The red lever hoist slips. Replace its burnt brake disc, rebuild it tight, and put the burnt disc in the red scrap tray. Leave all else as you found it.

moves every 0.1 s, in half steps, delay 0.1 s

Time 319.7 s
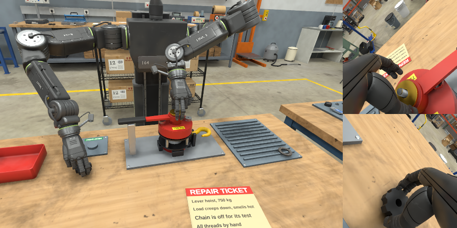C529 R434623374500600500553500415045t513508604i520566605m505566605r492534550l483533546e377540440 L510585406500600500475500597062t513498605i520424606m505423605r492466555l482467550e569507453

R501452501 L501478501499494501500
R508422506499494501500 L513462502499492501500e505476514
R519402512499486501500r499501498l500501499 L530448503
R537400520500474500500 L559456503
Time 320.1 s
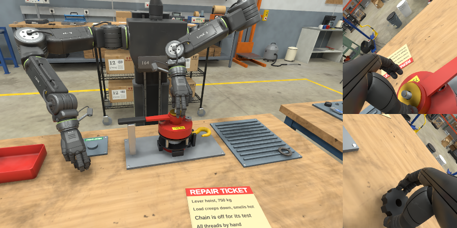C529 R435613374500600500555500417045t513508604i520566605m505566605r492534549l482533544e375537443 L512580406499600499472501596062t513498604i520424606m505423605r492466555l482467550e570504455

R554404527500464500500e498466504 L589484500500500500500
R565412530500454500500 L615516498
R569416532500450500500 L628538497501502499500e585528552
R571418533501450499500 L633544498e584532556
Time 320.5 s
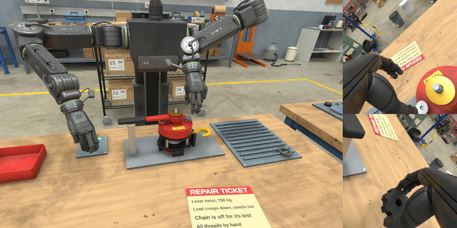C529 R444599378500600499573500431045t513508604i520566605m505566605r491534548l482534544e375532443 L528580406499600499472500596062t513498604i520424606m505423605r492466555l482467550e583506463

R569418534501450499500 L632544499e586546562
R569420534501450499500r500501499l500501499 L633544501e589564568
R569428534500450500500 L635544499e584578572
R572440535500450500500 L637546499e574574576
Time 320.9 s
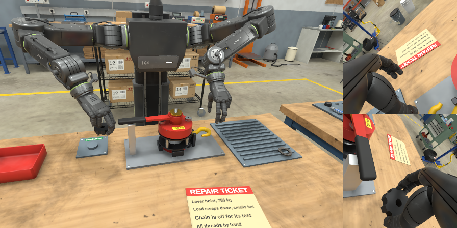C529 R455586383500600500589500454045t513508604i520566605m505566605r491535547l482535543e378528440 L550588405499600500473500596062t513498604i520424606m505423605r492466555l482467550e597515474

R571458533500450500500 L636546498499502499500e564572577
R571474533501450499500 L636544498e550560570
R568484533501450499500 L635544499
R569490534501450499500 L635544499
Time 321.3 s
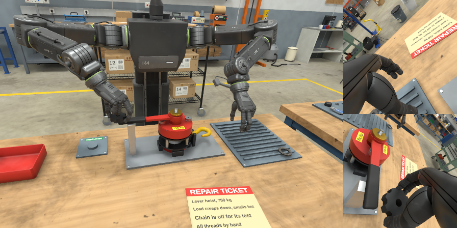C529 R466580389500600500598500481045t513508604i520566605m505566605r491535547l482535543e384526434 L572595404499600500474500596062t513498604i520424606m505423605r492466555l482467550e607525486

R568490533500450500500 L633544498e525544551
R568490533500450500500 L633544498500500500500e518538540
R568490533500450500500 L635544499e511530527
R568490533500450500500 L633544498499502499500
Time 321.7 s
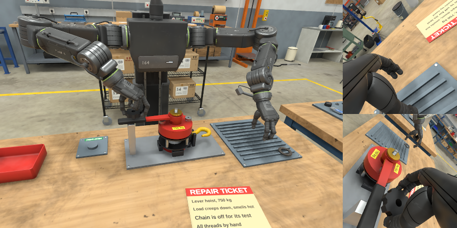C529 R478579394500600500599500510045t513508604i520566605m505566605r491535547l482535543e392526428 L595603404499600500474500597062t513498604i520424606m505423605r492466555l482467550e610531494

R568490533500452500500 L632542499e504526507
R566490534501452499500 L619538497e501530499
R566490534501452499500 L601530498499500499500
R566490534501450499500 L571520500
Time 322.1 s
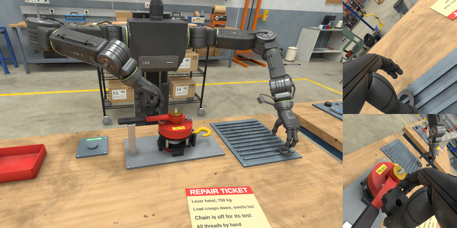C529 R489577399500600500593500538045t513508604i520566605m505566605r491535547l482535543e403527421 L615610403499600500475500597062t513498604i520424606m505423605r492466555l482467550e611536495

R565490533500450500500 L538510500
R568490533500450500500e586498473
R571492536500452500500
R569492534499456499500
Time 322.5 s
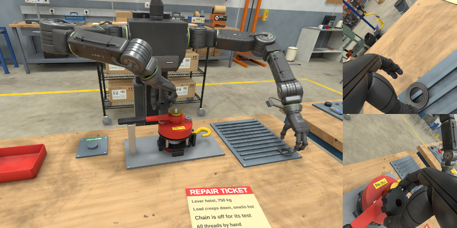C529 R501576404499600500578500562045t513508604i520566605m505566605r491535547l482535543e417527417 L620612403500600500475500597062t513498604i520424606m505423605r492466555l482467550e611537494

R562494533499464499500
R547496525499474499500
hold
hold
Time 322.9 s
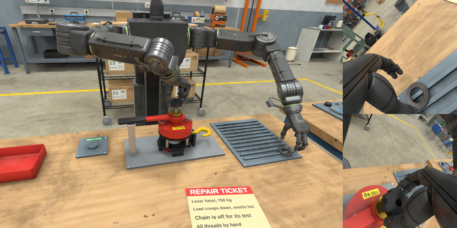C529 R510575408499600500566501575045t513508604i520566605m505566605r491535547l482535543e427528415 L620612403500600500475500597062t513498604i520424606m505423605r492466555l482467550e611537494

hold
R497498503
hold
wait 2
R496498501
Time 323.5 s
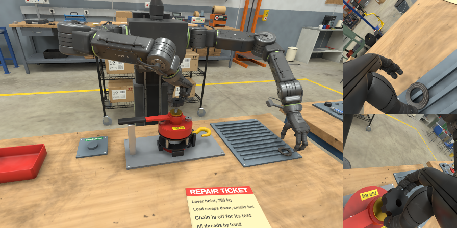C529 R510575408500600500566500575045t513508604i520566605m505566605r491535547l482535543e428528415 L620612403500600500475500597062t513498604i520424606m505423605r492466555l482467550e611537494

R493498501 L496498501
hold
hold
hold
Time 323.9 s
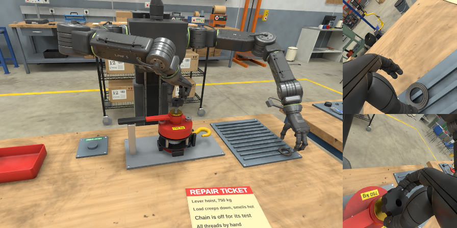C529 R510575408500600500566500575045t513508604i520566605m505566605r491535547l482535543e427528415 L620612403500600500475500597062t513498604i520424606m505423605r492466555l482467550e611537494

hold
R498508504500496500500 L496524501
R500516506500492500500 L494550500501500499500
R498520504500490500500 L494560500
R500520503499492499500 L497548500
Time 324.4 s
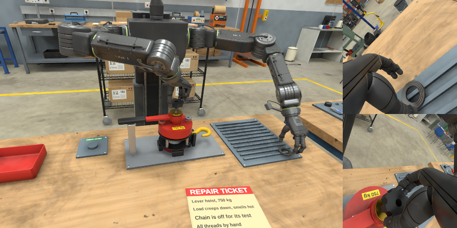C529 R510577409500600500563500577045t513508604i520566605m505566605r491535547l482535543e428529414 L620618403500600500475500597062t513498604i520424606m505423605r492466555l482467550e610539492

R499518501499494499500 L499526501
R497518503
L497500503
hold
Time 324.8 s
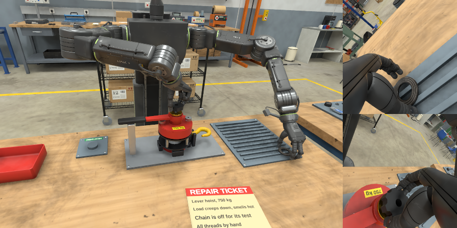C529 R510580409500600499561500579045t512508604i520566605m505566605r491535547l482535543e429531414 L620621403500600500475500597062t513498604i520424606m505423605r492466555l482467550e609541491

hold
hold
R496500501500512500500e497494500
R497498500500524500500
R497498500500532500500t503523497i499490499r500501500
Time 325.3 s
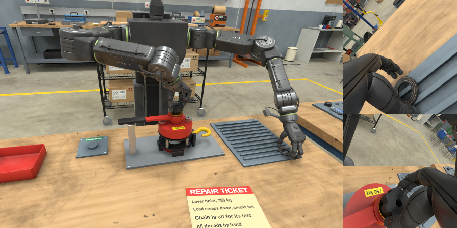C529 R510581409500600500564500577045t512508604i520566605m505566605r491535547l482535543e427530414 L620622403500600500475500597062t513498604i520424606m505423605r492466555l482467550e609541491

R497498500500540500500
R497498500500570500500e457472509
R497498500500602500500
R496498501500624500500e449416525
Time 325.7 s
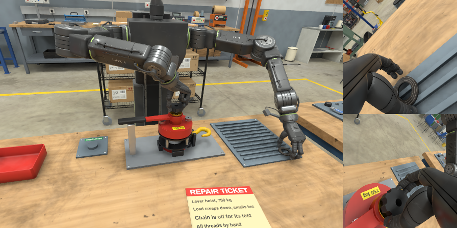C529 R510581409499600499583501556045t513509605i520566605m505566605r492536547l482535543e421526416 L620622403500600500475500597062t513498604i520424606m505423605r492466555l482467550e609541491

R496498501499628499500
R496498501500622497500
R494498505500612497500e525390534
R494500505501606499500e522448515
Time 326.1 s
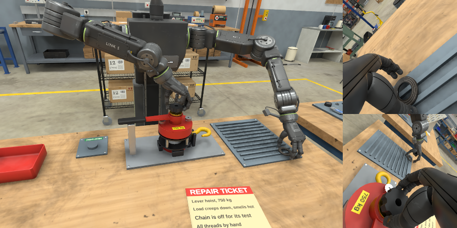C529 R510581408499600500599501488045t514509605i520567605m505566605r492536547l482535543e419507421 L620621403500600500475500597062t513498604i520424606m505423605r492466555l482467550e609541490

R496498504500614500500e528492499
R497498503499628499500
R497498503496640498500t503521497i498487498m500485496e581496491
R498498504496644498500e614472504
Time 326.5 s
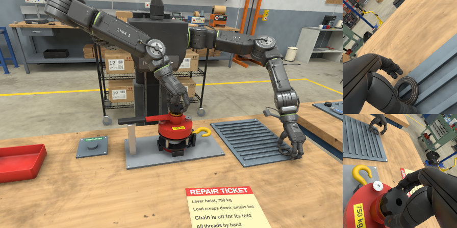C529 R510581408499600502563502423045t513510605i520567605m505567605r492536547l482535543e425506421 L620622403500600500475500597062t513498604i520424606m505423605r492466555l482467550e609541491

R498498504497644500500e638452521
R498498504497644500500e652440543
R497498506497644503500e659436561
R498498504497644503500
